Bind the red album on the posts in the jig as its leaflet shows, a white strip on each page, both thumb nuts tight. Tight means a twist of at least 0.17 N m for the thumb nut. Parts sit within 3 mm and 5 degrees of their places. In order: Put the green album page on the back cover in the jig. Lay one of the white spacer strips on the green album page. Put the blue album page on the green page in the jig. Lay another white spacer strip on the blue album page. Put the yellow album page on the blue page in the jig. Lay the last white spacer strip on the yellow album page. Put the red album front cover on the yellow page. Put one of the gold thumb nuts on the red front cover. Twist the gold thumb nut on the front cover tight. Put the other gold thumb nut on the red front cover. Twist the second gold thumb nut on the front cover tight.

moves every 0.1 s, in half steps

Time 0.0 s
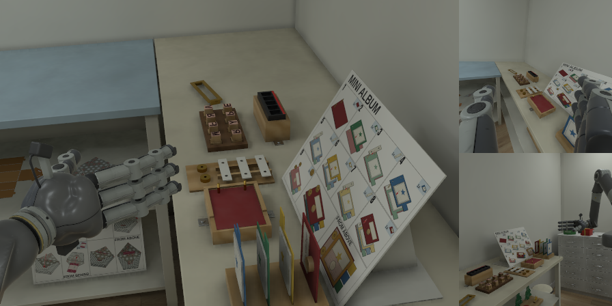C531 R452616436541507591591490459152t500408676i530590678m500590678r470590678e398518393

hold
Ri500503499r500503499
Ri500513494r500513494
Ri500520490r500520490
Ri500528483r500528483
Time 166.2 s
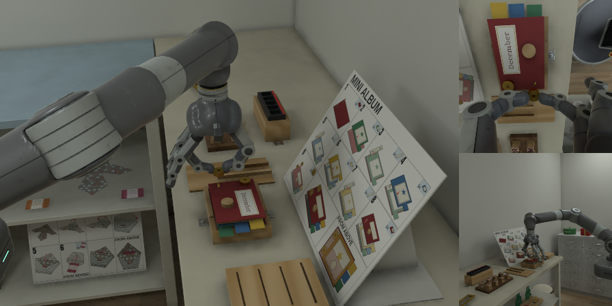C531 R487665507500600500400500494015t500477658i530600673m500515661r470601673e444592418

R499506491
R499510489
R499514489
R500514492
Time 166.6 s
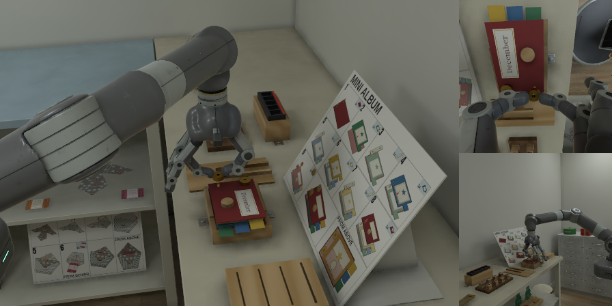C531 R487667505500600500400500494015t500477658i530600673m500515661r470601673e444593416

R499512496
R501508498
R500508500
R500506500
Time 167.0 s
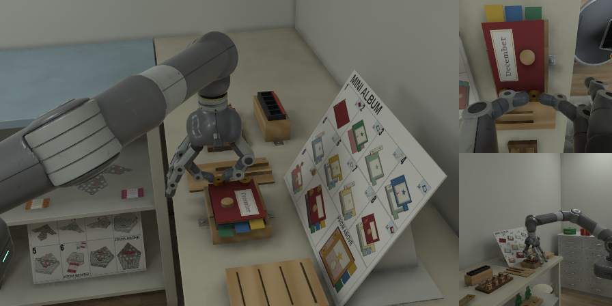C531 R487669504500600500400500494015t500477658i530600673m500515661r470601673e444594416

R500506500
hold
hold
hold
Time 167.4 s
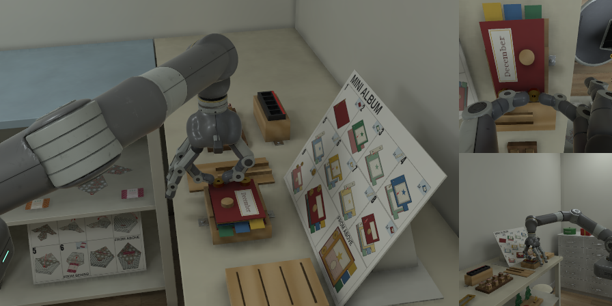C531 R487670504500600500400500494015t500477658i530600673m500515661r470601673e445594416

R500500500500504500500
R500500500500514500500
R500500500500546500500e503506499
R499500502500578500500
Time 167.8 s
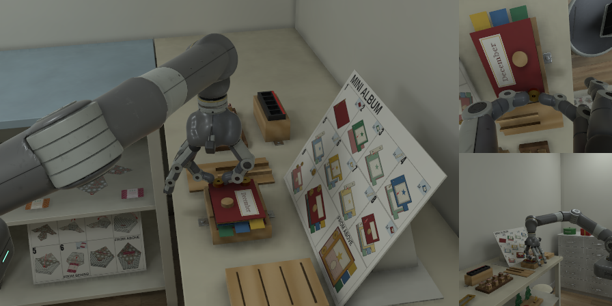C531 R487670505500600500402500519015t500477658i530600673m500515661r470601673e445594415

R501500503500594500500e504504501
R501500503500596500500
R502500501502596501500
R502500501502594501500e503506499
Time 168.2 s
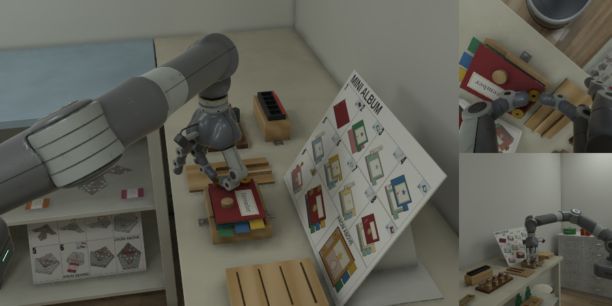C531 R488670505500600500439500579015t500477658i530600673m500515661r470601673e445594416

R502500501500594500500
R502500501500594500500e502506501
R502500501500594500500
R502500501502594501500e503504499
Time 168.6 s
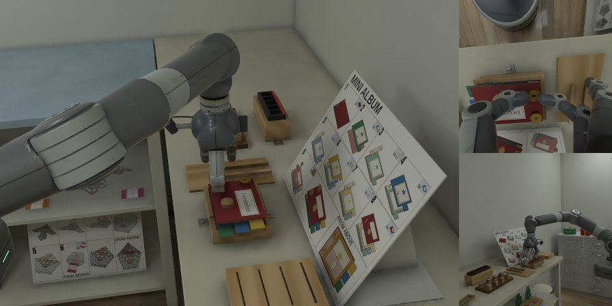C531 R488670505500600500507500600015t500477659i530600673m500515661r470601673e445596416

R502500501500596500500
R503500499500596500500e503506499
R503500499500594500500
R501500498502594501500e503506497
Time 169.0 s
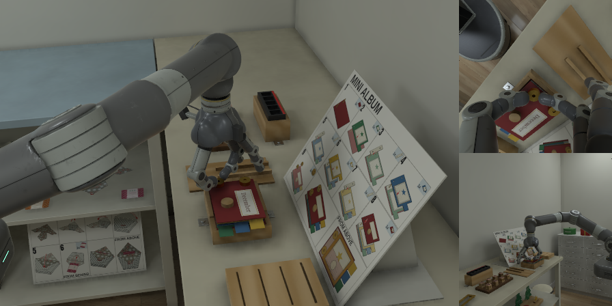C531 R489670505500600500572500569015t500477659i530600673m500515661r470601673e446596416

R501500498500596500500
R501500498500596500500e501504496
R501500498500596500500
R501500498502594501500e502506494
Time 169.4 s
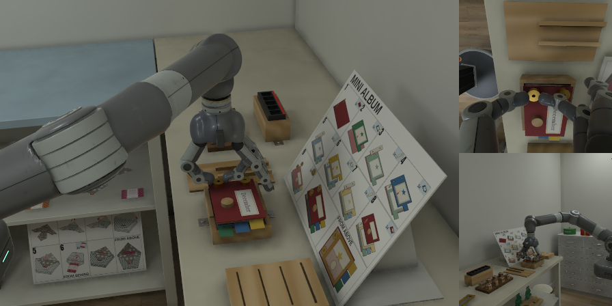C531 R489670505500600500600500503015t500477659i530600673m500515661r470601673e446597416

R501500498500568500500
R500500500500530500500
hold
R500500500
Rt500504498m500495498r500499500
